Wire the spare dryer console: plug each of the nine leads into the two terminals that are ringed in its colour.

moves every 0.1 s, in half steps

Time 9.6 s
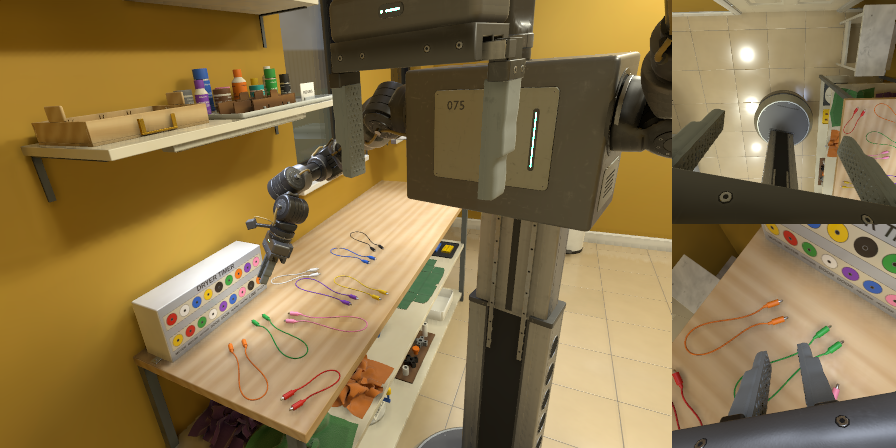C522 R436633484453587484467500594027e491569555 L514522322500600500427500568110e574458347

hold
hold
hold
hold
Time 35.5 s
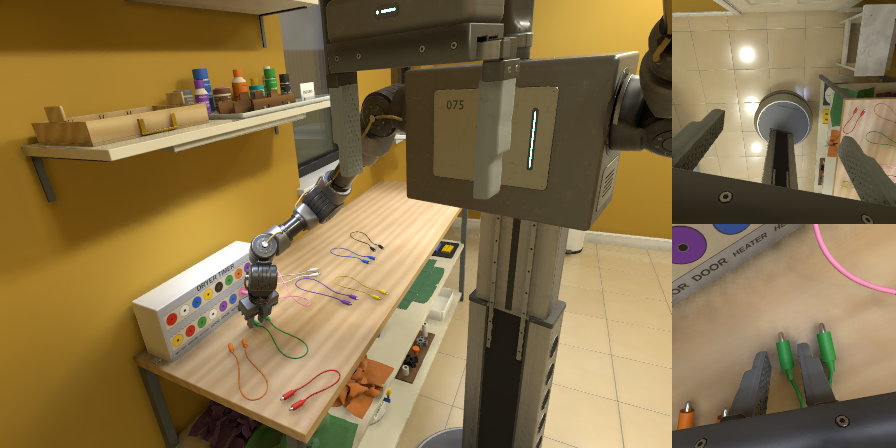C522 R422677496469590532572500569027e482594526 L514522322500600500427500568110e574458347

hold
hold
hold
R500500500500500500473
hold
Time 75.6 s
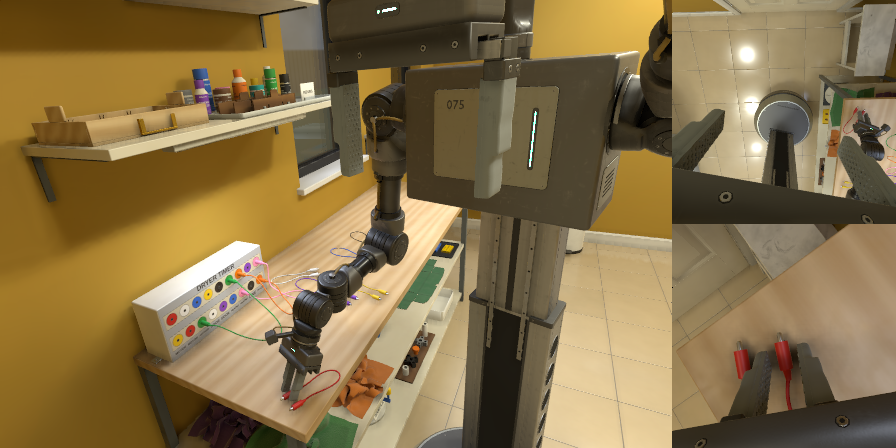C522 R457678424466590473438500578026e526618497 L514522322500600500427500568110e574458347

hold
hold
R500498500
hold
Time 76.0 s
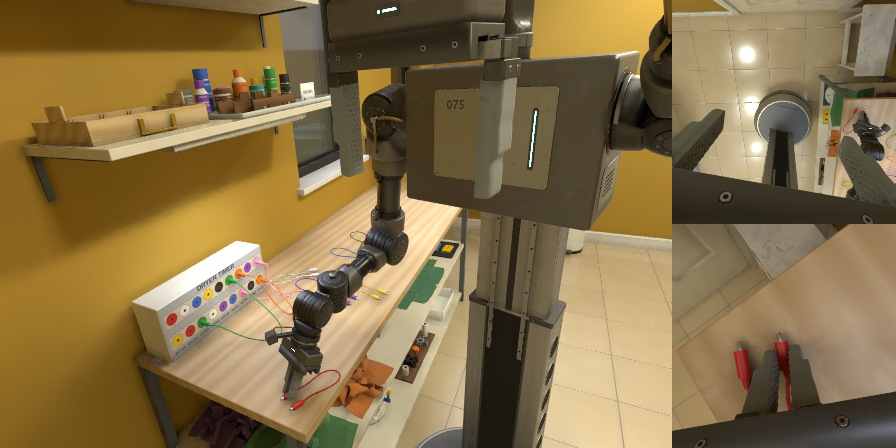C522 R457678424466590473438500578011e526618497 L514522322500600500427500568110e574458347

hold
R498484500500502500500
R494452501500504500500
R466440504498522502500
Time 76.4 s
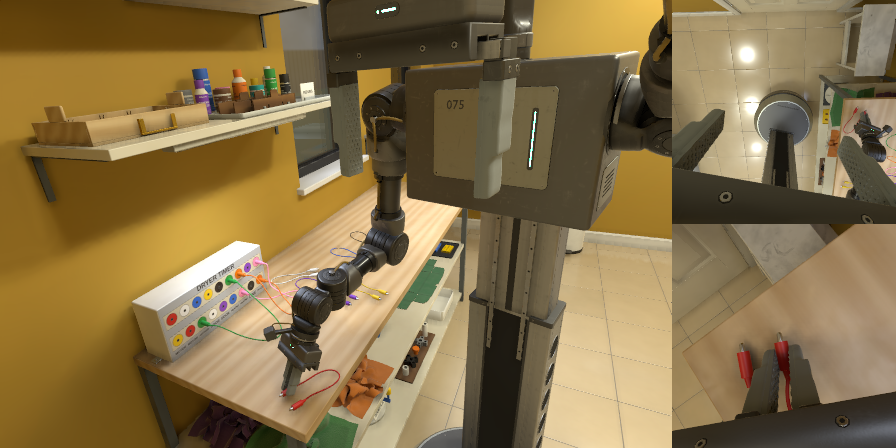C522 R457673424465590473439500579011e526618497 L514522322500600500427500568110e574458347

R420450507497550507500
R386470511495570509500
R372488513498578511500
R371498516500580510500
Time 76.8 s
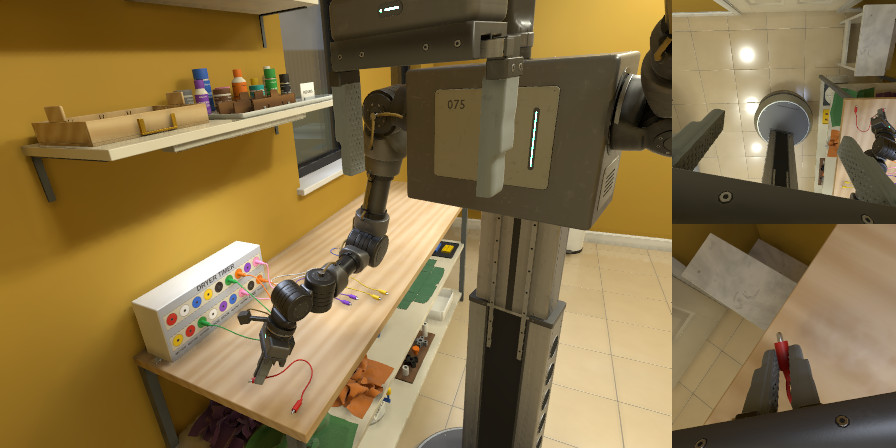C522 R437666425452587489478500598011e508617493 L514522322500600500427500568110e574458347

R371498520500582512500
R382490532500576510500
R390482555501568506500
R408476580500552498500
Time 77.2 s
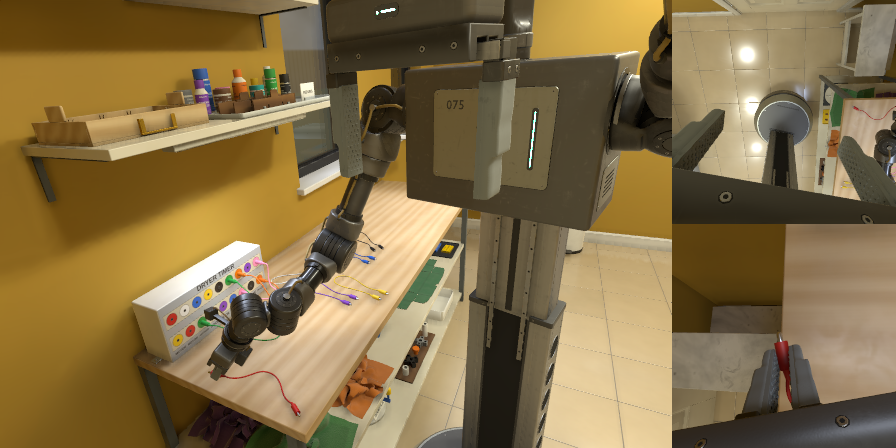C522 R411665432448584517532500595011e488610478 L514522322500600500427500568110e574458347

R432472603497532492500
R451470616496514488500
R458472623494506489500
R456484613494504489500
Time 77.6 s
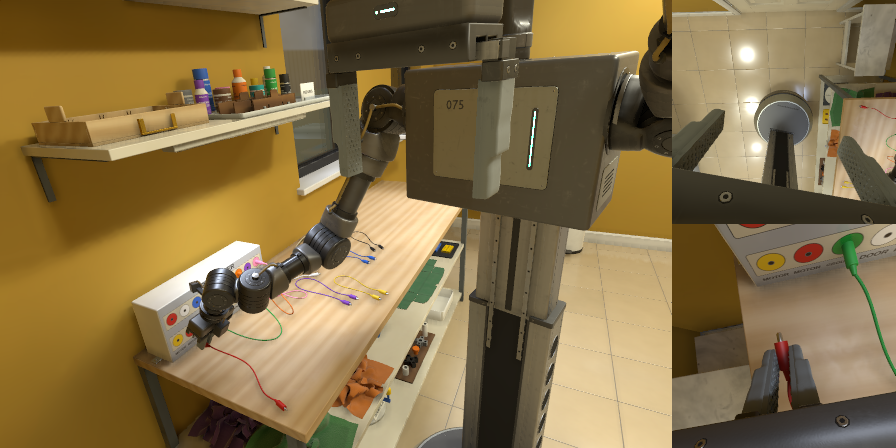C522 R399659456458588522546500589011e485609483 L514522322500600500427500568110e574458347

R453508595497502492500
R453528569499502496500
R460540539
R474532516500500500500
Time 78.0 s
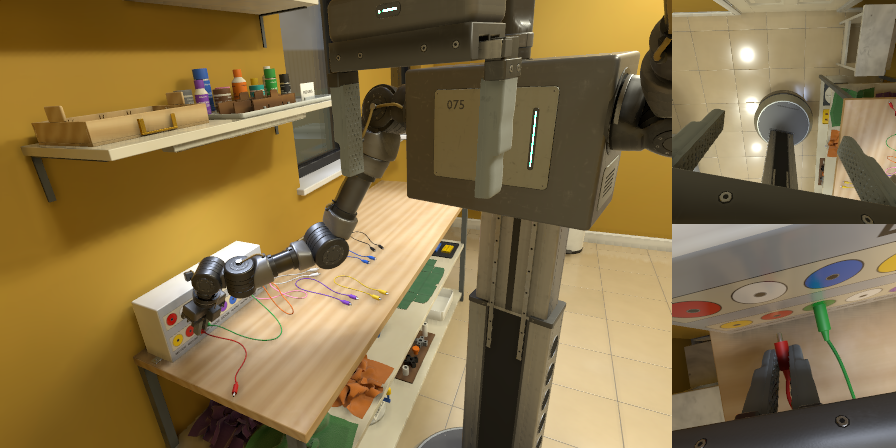C522 R389663471462590521548500588011e483608481 L514522322500600500427500568110e574458347

R490516504
R500502500
hold
hold
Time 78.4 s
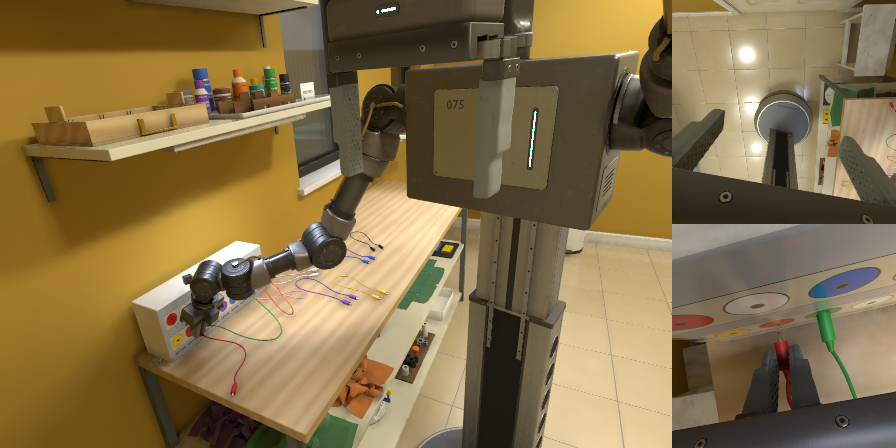C522 R388665472462590521548500588011e483608480 L514522322500600500427500568110e574458347

R500500498
hold
R494502501500500498500
R493502505
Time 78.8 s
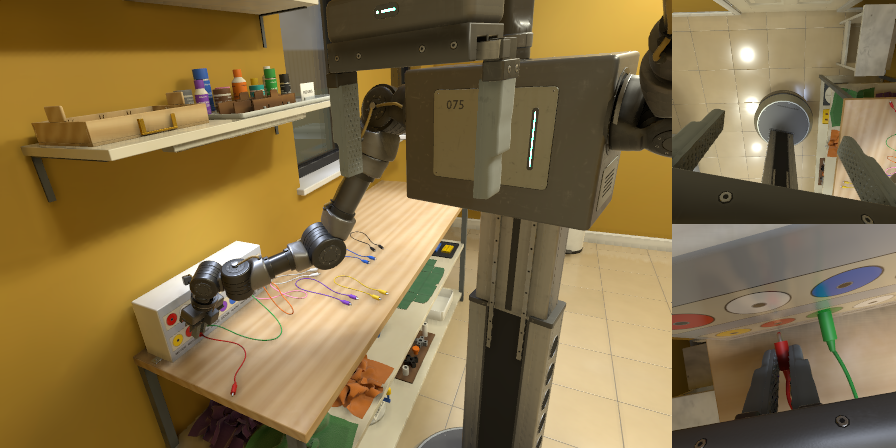C522 R388666472462590521548500588011e482607480 L514522322500600500427500568110e574458347

R491500506
R489500506
R487500506
R487500506
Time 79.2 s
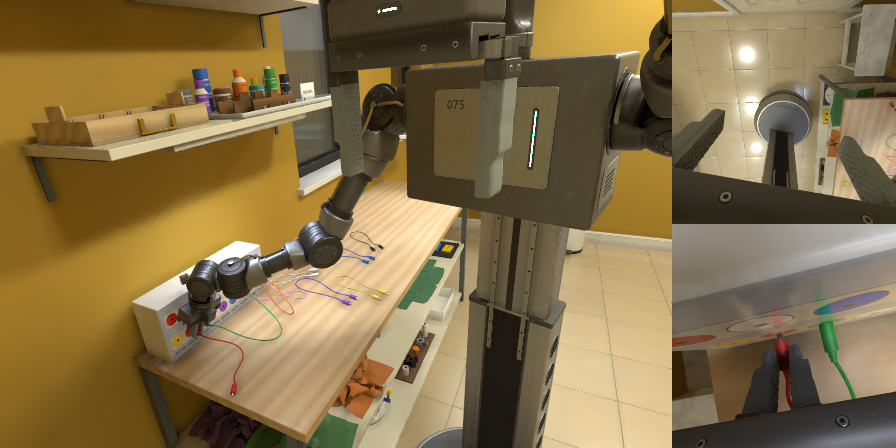C522 R386666473463590521548500588011e480606479 L514522322500600500427500568110e574458347

R487500506
R483500507
R479500510
R479500510
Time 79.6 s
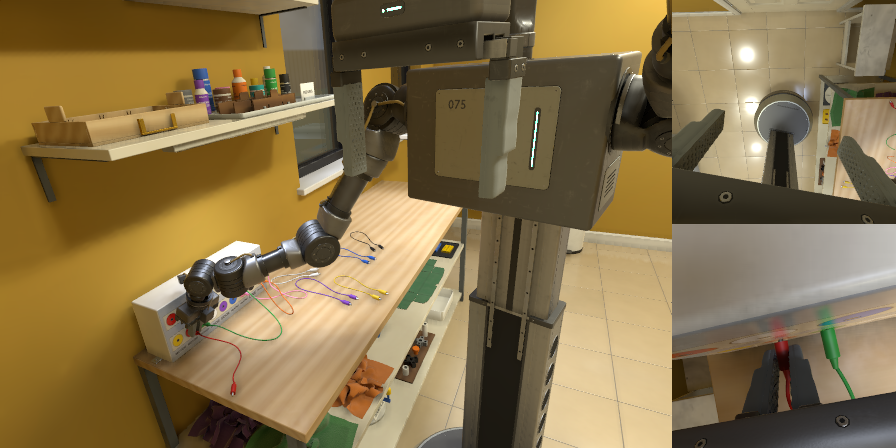C522 R384666474463591520548499588011e478605479 L514522322500600500427500568110e574458347

R483500507
hold
R488500504
R494500501
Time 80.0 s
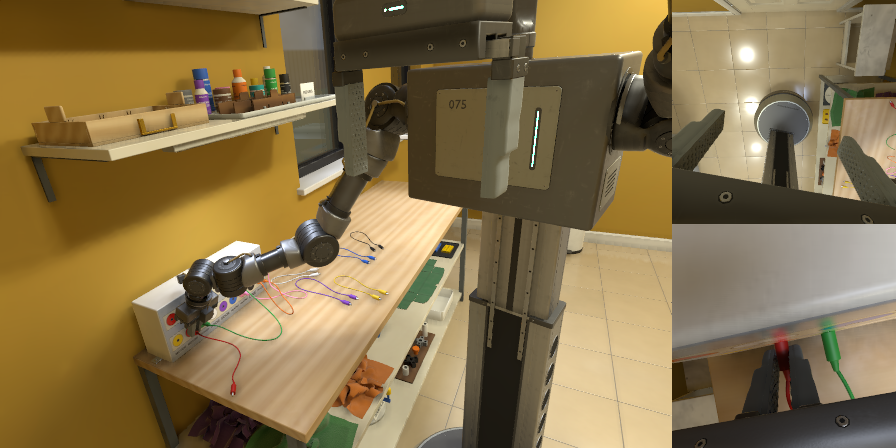C522 R384666474464591520548499588011e478605479 L515522322500600500427500568110e574458347

R500500498
R504500497
R504500497
hold
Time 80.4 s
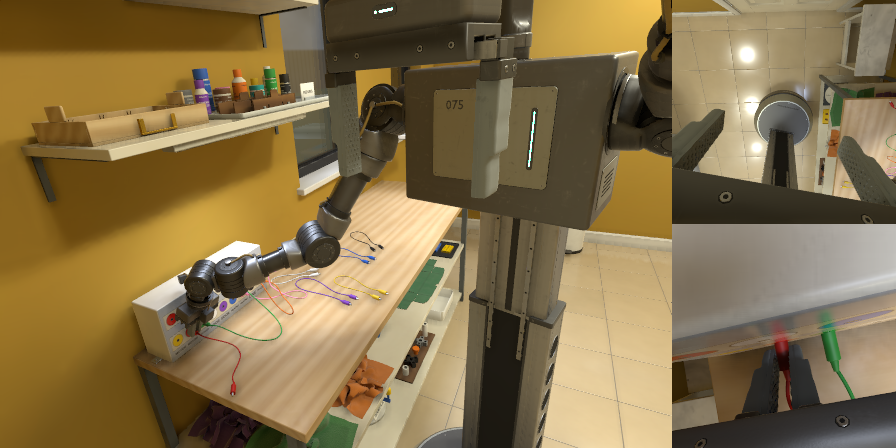C522 R384666474462590521548500588011e479606479 L513522322500600500427500568110e574458347

R504500497
hold
hold
R500500500500500500500
hold
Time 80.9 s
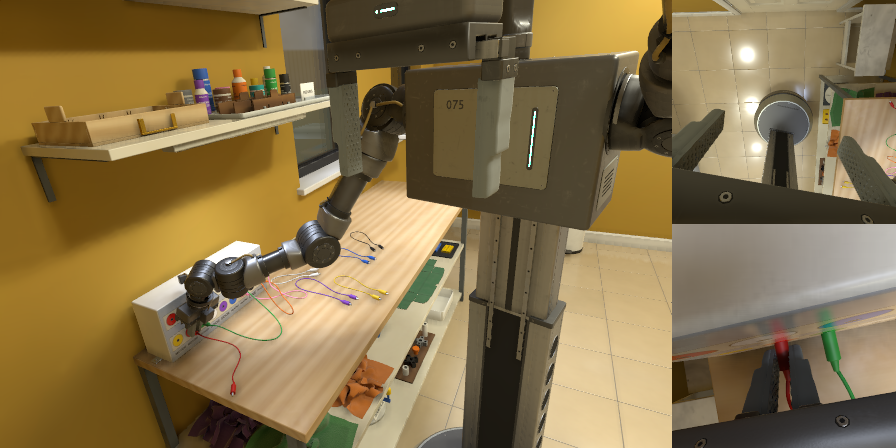C522 R384666474462590521548500588011e479606479 L514522322500600500427500568110e574458347

hold
hold
R500500500500500500515
hold
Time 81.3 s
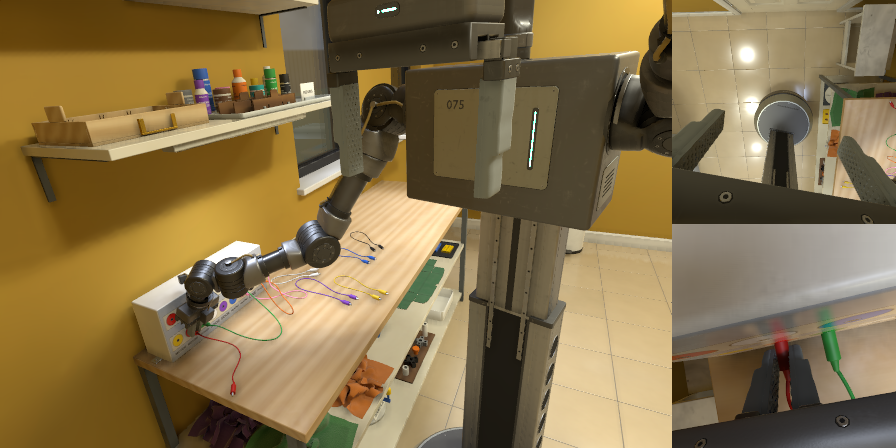C522 R384666474462590521548500588017e479606479 L514522322500600500427500568110e574458347

hold
hold
R507488495
R520462486500498498500
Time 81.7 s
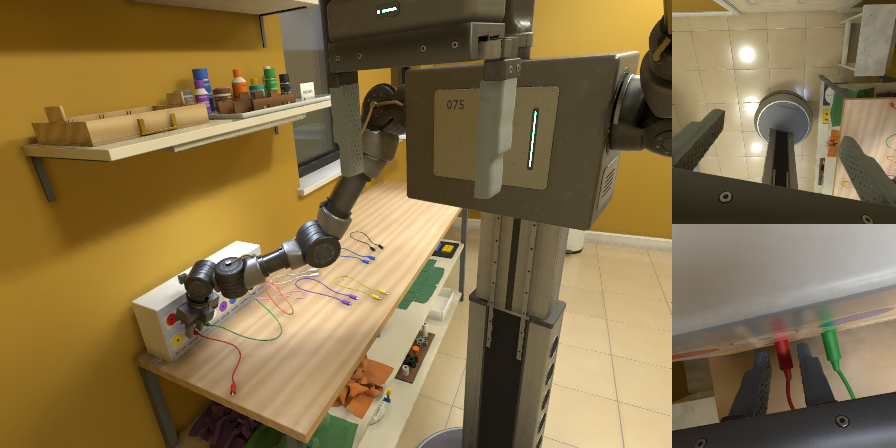C522 R385665473462590521548500588026e479606479 L514522322500600500427500568110e574458347

R539450467497488496500
R562466435497464492500
R576492412496444488500
R571510413498430486500
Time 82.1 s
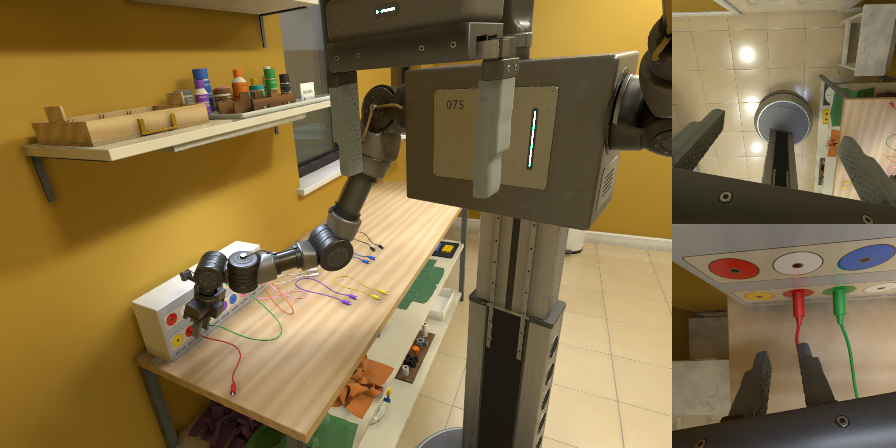C522 R396658462463592511527500596026e489611481 L514522322500600500427500568110e574458347

R554516424498422488500
R542518438500418490500
R536516449501418492500
R535514456503420493500
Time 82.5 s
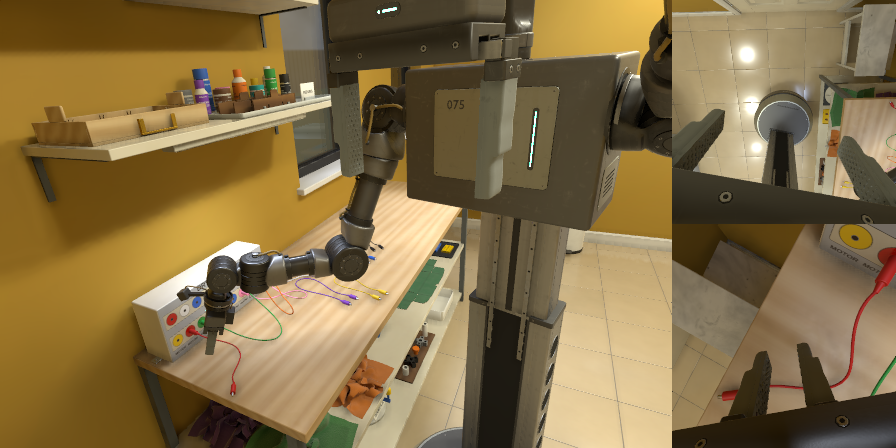C522 R405662448470595491470500595026e497614471 L514522322500600500427500568110e574458347

R537512455503420493500
R537512455503418493500
R537512455505418495500
R535512458505420495500
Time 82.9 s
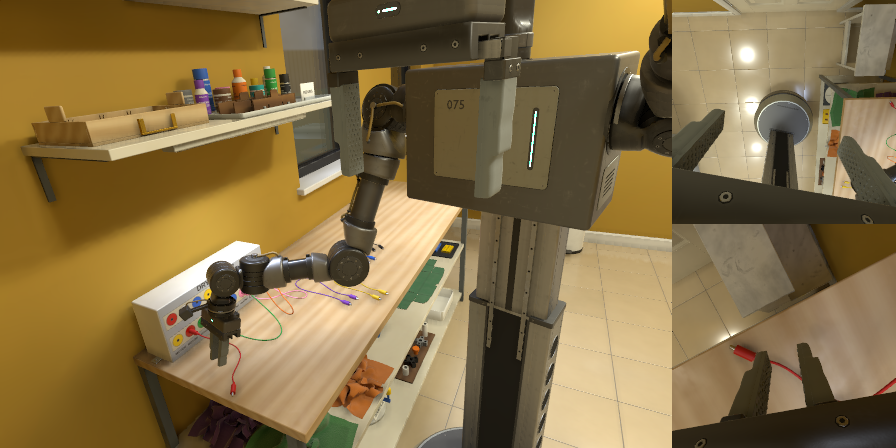C522 R413664439483596479422500563026e498613463 L514522322500600500427500568110e574458347

R536512459506424497500
R532510464506428497500
R528508471506438499500
R521506478504452499500
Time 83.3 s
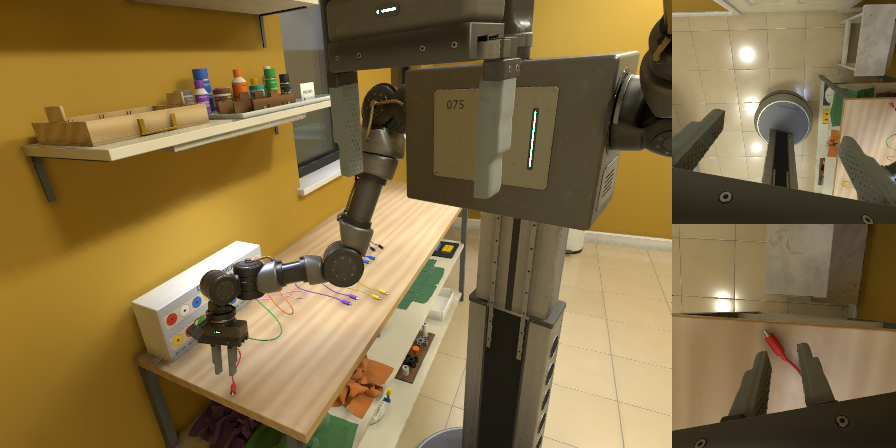C522 R420667431496597478401499516026e495611460 L514522322500600500427500568110e574458347

R516506485504468499500
R507502493502486500500
R502500498500496500500
hold
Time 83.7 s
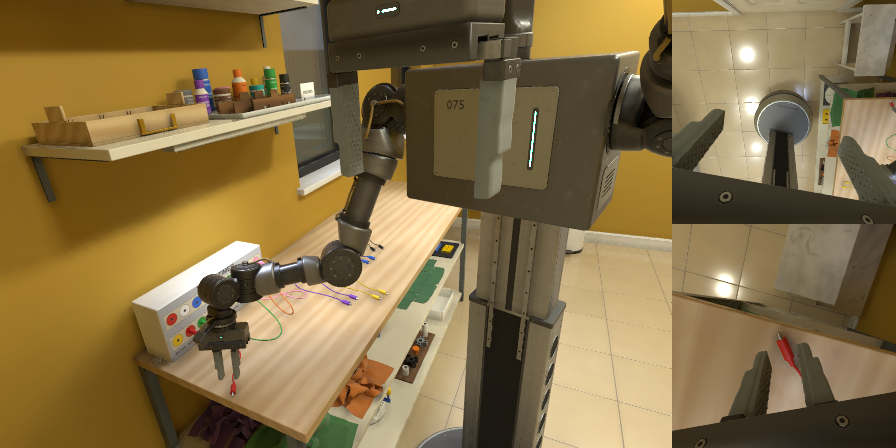C522 R422667429499598479400499501026e494610459 L514522322500600500427500568110e574458347

hold
R500510502500490498500
R501524504500480498500
R501538504500474500500
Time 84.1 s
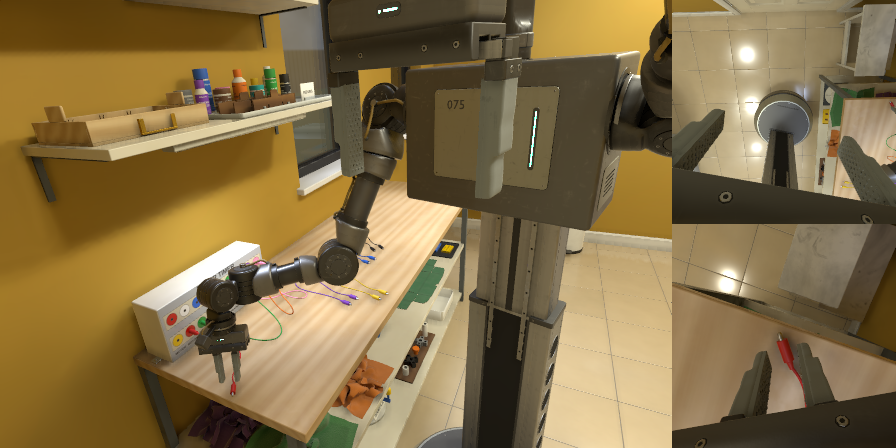C522 R422671430502598479400500491026e492610460 L514522322500600500427500568110e574458347

R501546506500476500500
R501542504500486500500
R500530502
R500516500
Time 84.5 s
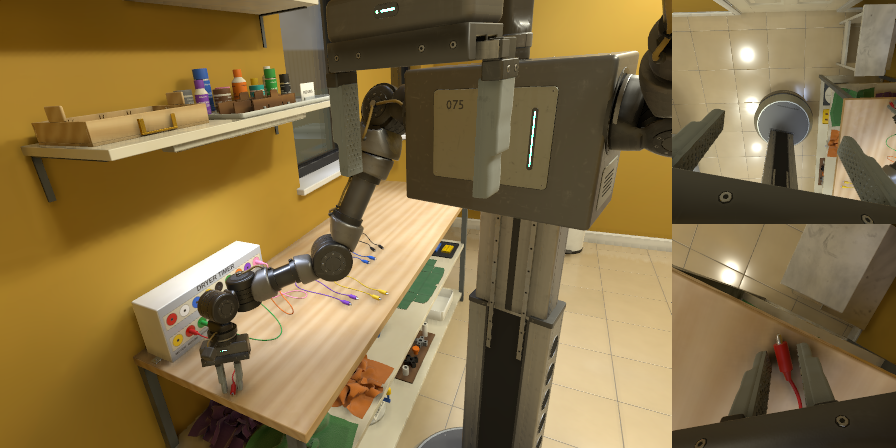C522 R422679430504598480401501483026e488609465 L514522322500600500427500568110e574458347

hold
hold
hold
hold
R500500500500500500473
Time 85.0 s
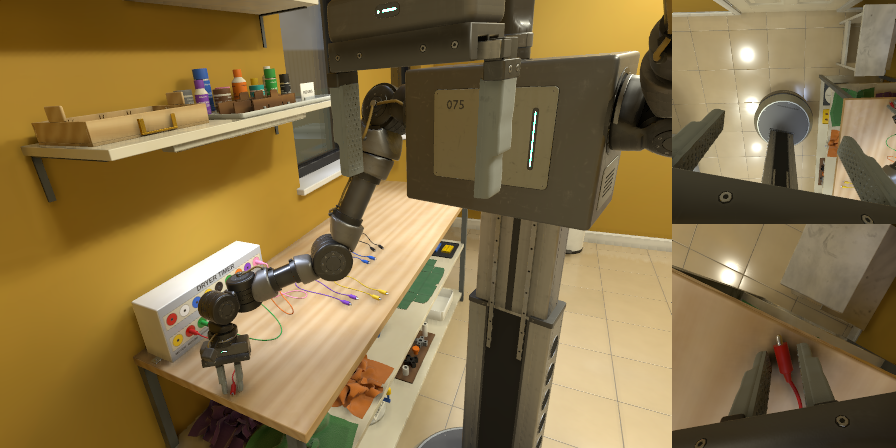C522 R422679430504598479401500483026e488609466 L514522322500600500427500568110e574458347

hold
hold
hold
R500482500500502500500
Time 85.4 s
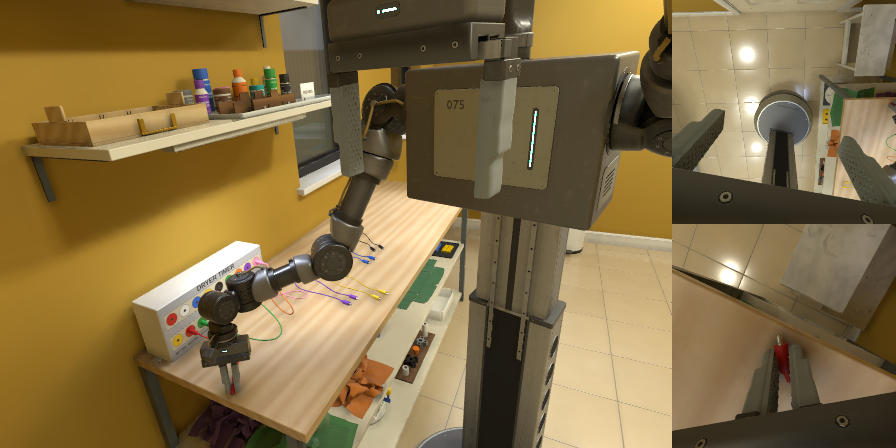C522 R422678430504598480401500483011e488609466 L514522322500600500427500568110e574458347

R496448501500506500500
R488428504500524500500
R478432514500552500500
R471446523500574500500
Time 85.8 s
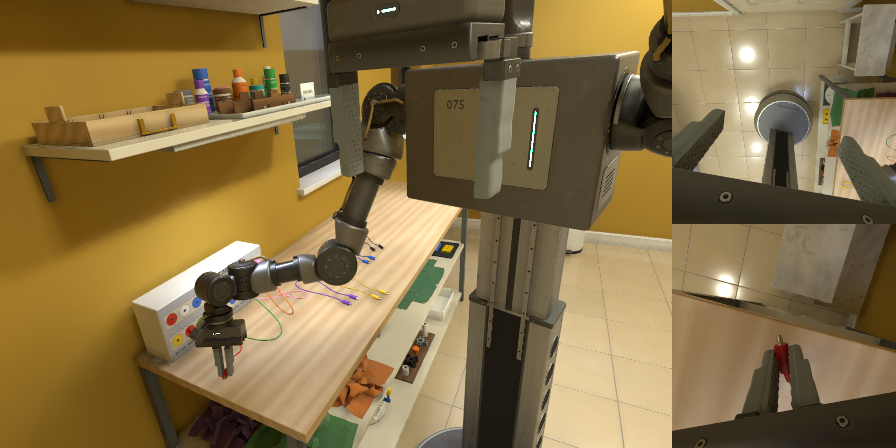C522 R418665432498598479400500509011e491609460 L514522322500600500427500568110e574458347

R468460526500582500500
R468470528500582500500
R468472528500582500500
R468472528500580500500
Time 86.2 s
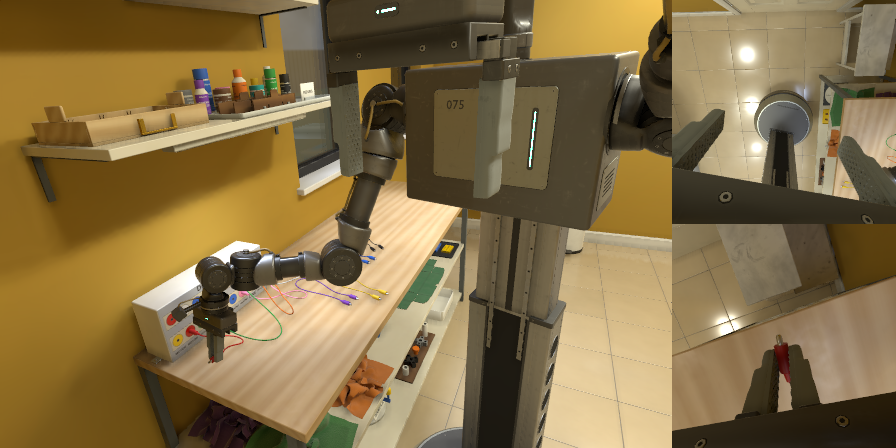C522 R412659438487598484423500563011e494611462 L514522322500600500427500568110e574458347

R468472528500580500500
R470472527500582500500
R470472527500582500500
R468472530500580500500
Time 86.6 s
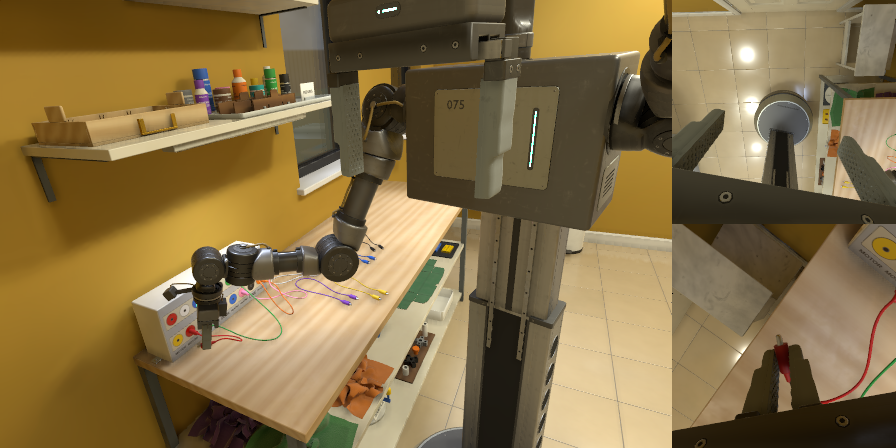C522 R405653444480598494471500596011e491611468 L514522322500600500427500568110e574458347

R467470532500580500500
R460460539500582500500
R449448549500582500500
R436458555500570500500
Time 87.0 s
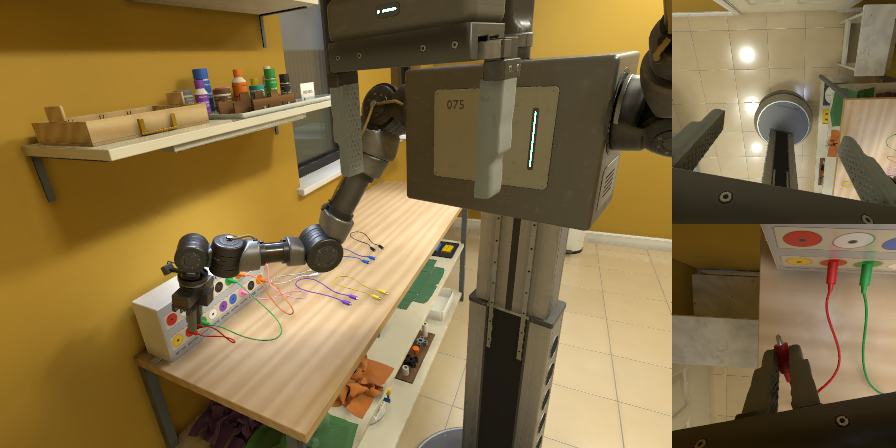C522 R396644453480598506529500596011e481606474 L514522322500600500427500568110e574458347

R427488559500554500500
R435516547500532500500
R451532533
R472530515500502500500
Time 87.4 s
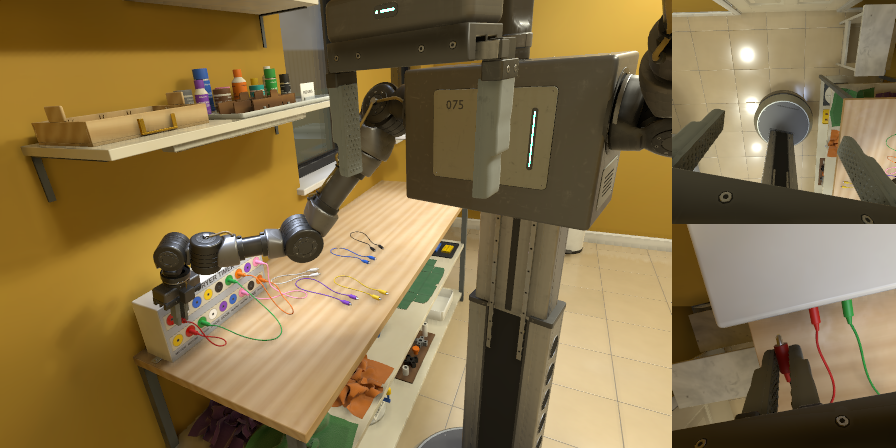C522 R384648462482598510548500588011e469599474 L514522322500600500427500568110e574458347

R489516506
hold
hold
hold
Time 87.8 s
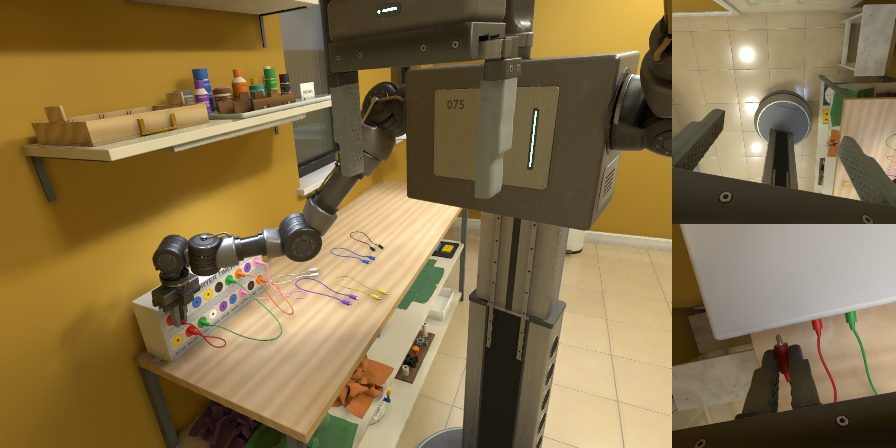C522 R383649462482598510547500588011e468598474 L514522322500600500427500568110e574458347

R496500501
R490500504
R489498506
R489498506
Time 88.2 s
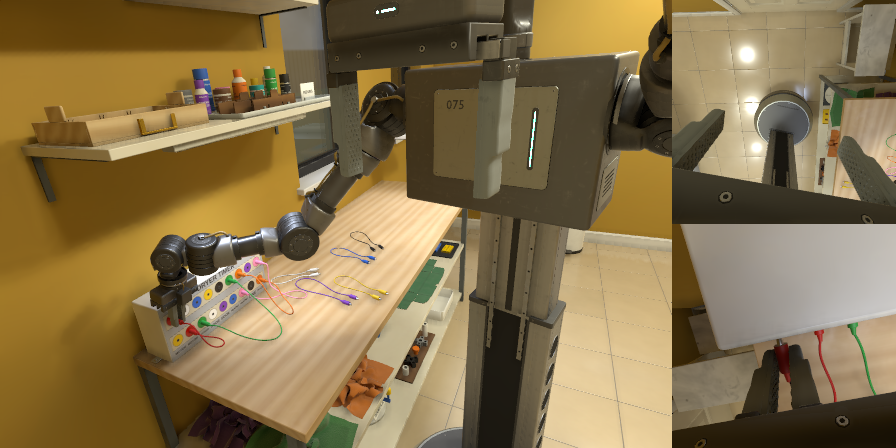C522 R381649463482598510547500588011e467597474 L514522322500600500427500568110e574458347

R489498506
R489500508
R487500508
R485498507
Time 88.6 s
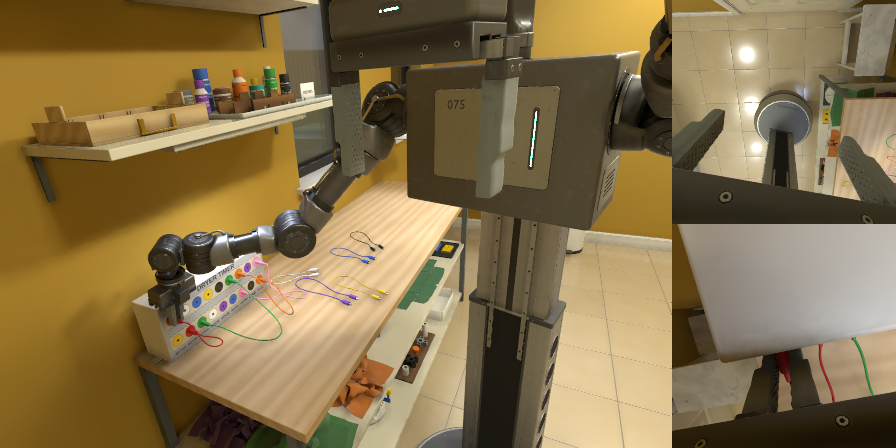C522 R380649464483598509547500588011e465595474 L514522322500600500427500568110e574458347

R481498509
R479498510
R479498510
R483498507
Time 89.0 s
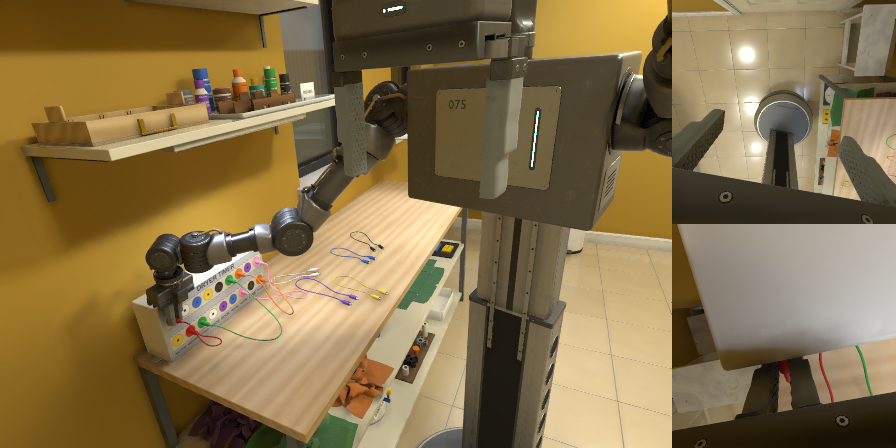C522 R379649464484598509547499588011e463593473 L515522322500600500427500568110e574458347

R489498506 L494500503
R496498503
R500498500
R504498497
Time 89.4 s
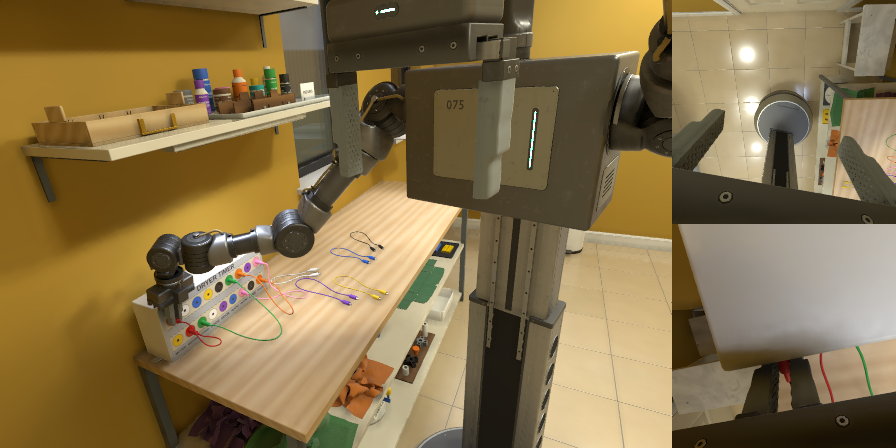C522 R379649464483598510547500588011e465594474 L513522322500600500427500568110e574458347

R505498495
hold
hold
hold
R502498500500500500500
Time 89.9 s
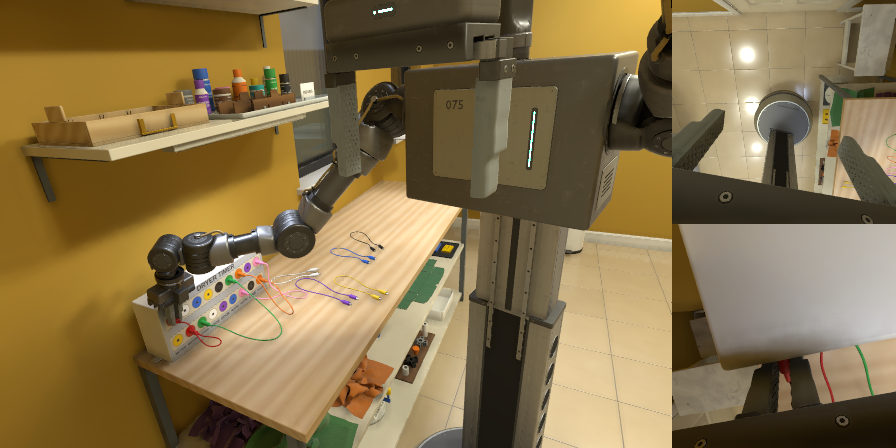C522 R379649464482598510547500588011e465595474 L513522322500600500427500568110e574458347

hold
hold
hold
R500500500
hold
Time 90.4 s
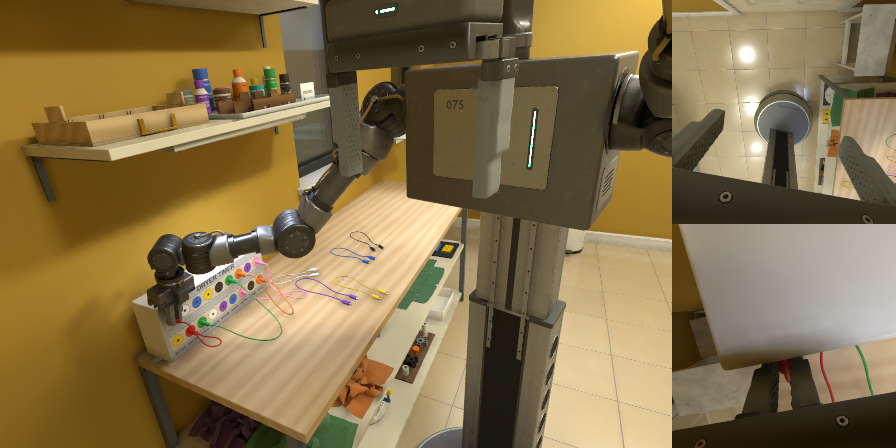C522 R379649464482598510547500588011e465595474 L514522322500600500427500568110e574458347

hold
hold
R500500500500500500515
hold
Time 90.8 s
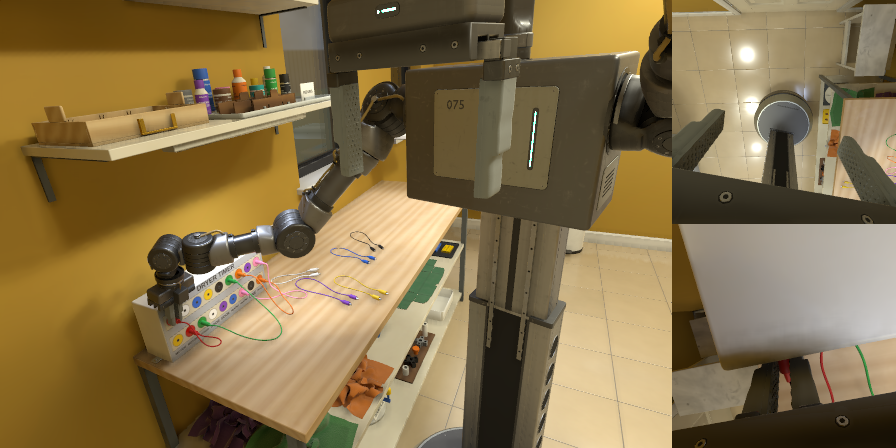C522 R379649464482598510547500588015e465595474 L514522322500600500427500568110e574458347

hold
hold
R502498500
R511482494
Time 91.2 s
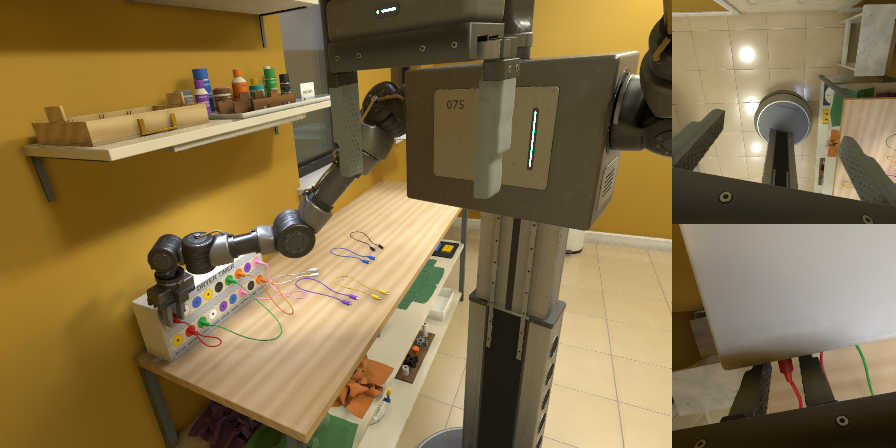C522 R379649464482598510547500588026e465595474 L514522322500600500427500568110e574458347

R526458485
R550454473506500509500
R578468458512500522500
R595492450515500528500
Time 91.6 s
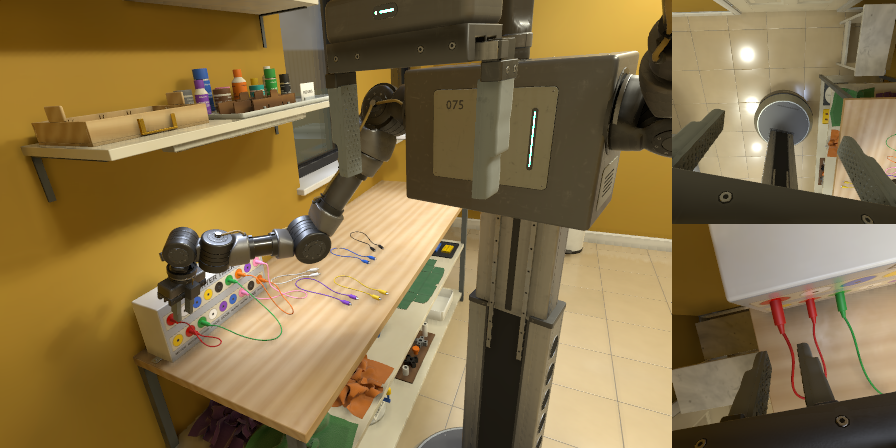C522 R391641458472595515547500588026e473602479 L514522322500600500427500568110e574458347

R593508450515500528500
R577516461512500524500
R556518470509500519500
R534512482506500511500
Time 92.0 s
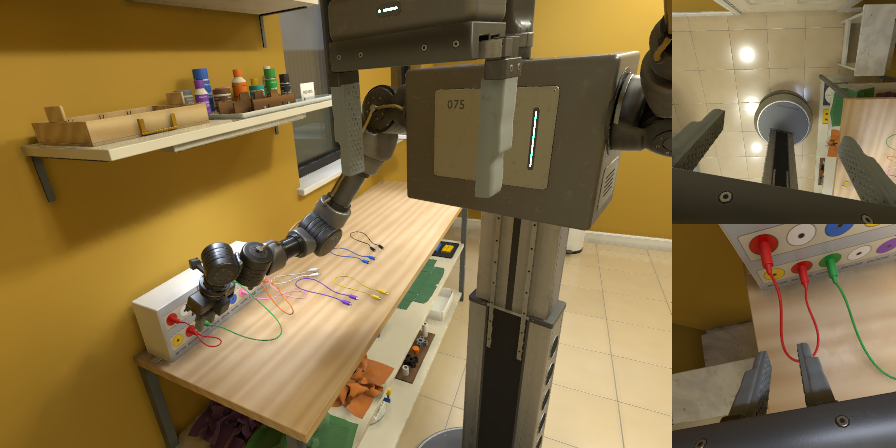C522 R405643450457587523547500588026e479605493 L514522322500600500427500568110e574458347

R515506491
hold
hold
hold
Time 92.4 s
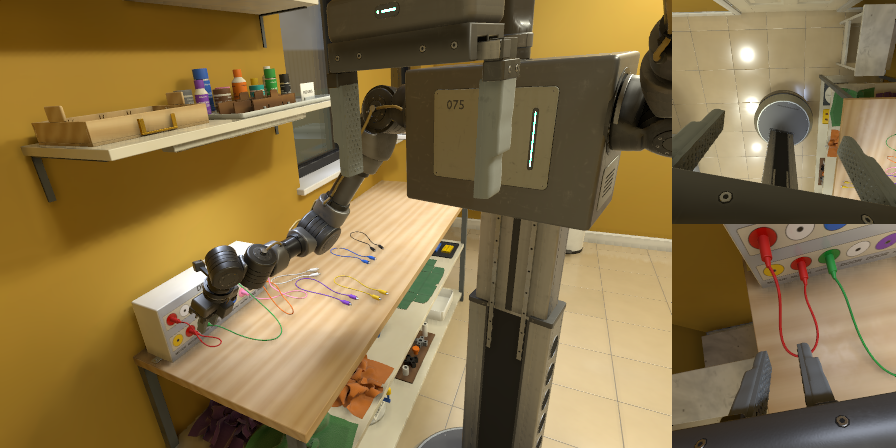C522 R406644449456587523547500588026e479604495 L514522322500600500427500568110e574458347

hold
hold
B503500506
B512500520
R499500496 L501500496 B522501539
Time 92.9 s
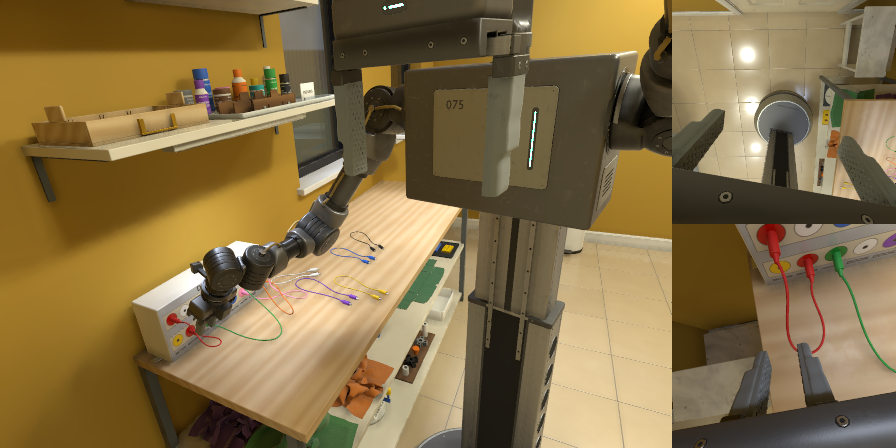C522 R405644445456587522545501589026e476604491 L516521320500600500425500567110e575458345

L500504486 B529501552
R498502486 B532502555
B529501550
B522501537
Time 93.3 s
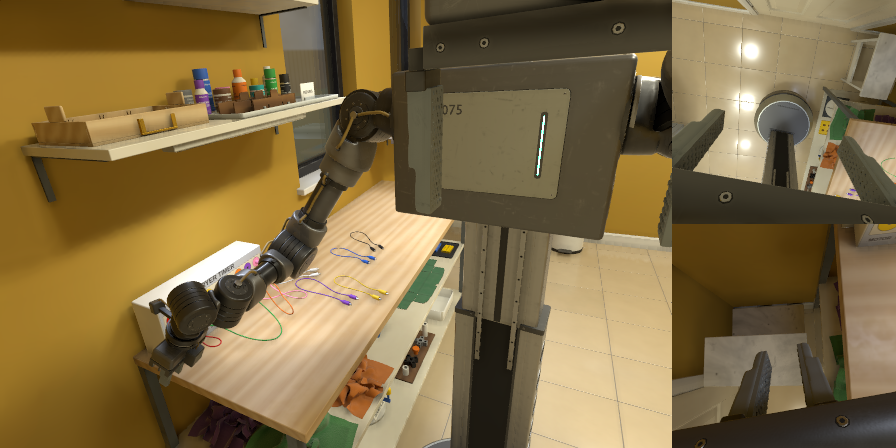C522 R399644403453587515531500595026e463604462 L528522297500600501416500554110e583457334

B510500517
R502496514
R501496516 L499492518
R499498508
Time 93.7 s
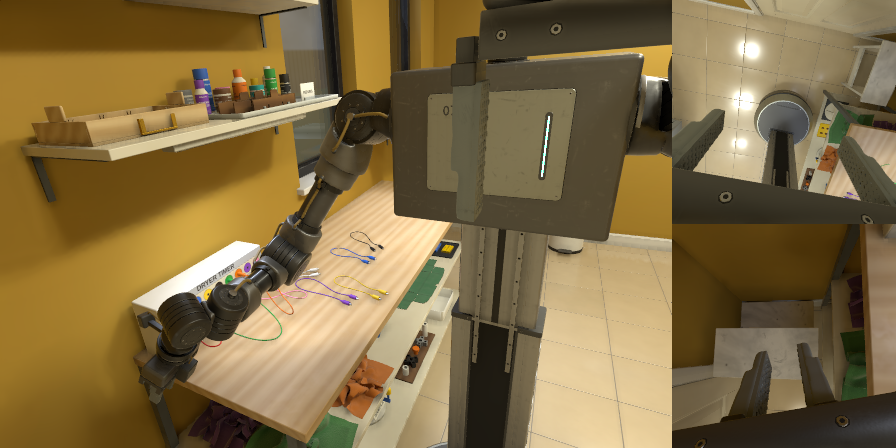C522 R400644398452587514528500596026e461604457 L532521296500600500414500551110e585457333

hold
hold
hold
hold
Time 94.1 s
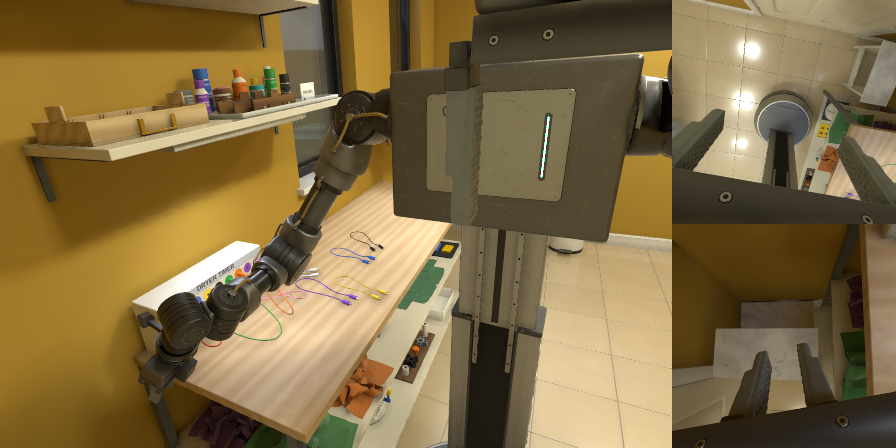C522 R399644397452587514528500596026e461604457 L531522294500600500414500552110e585458333

hold
hold
hold
R514518502500484500500
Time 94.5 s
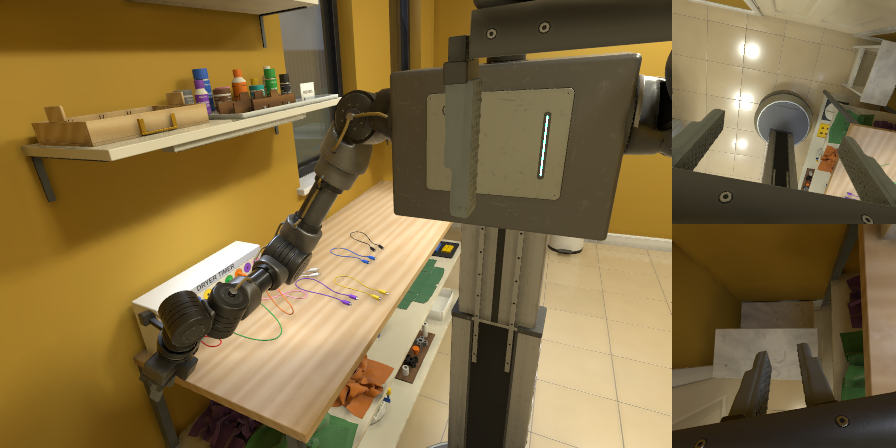C522 R399644398452587514528500596026e461604457 L531521296500600500414500552110e585458333

R532536511500468498500
R550552544500470498500
R558558579500482500500
R563564599500490500500
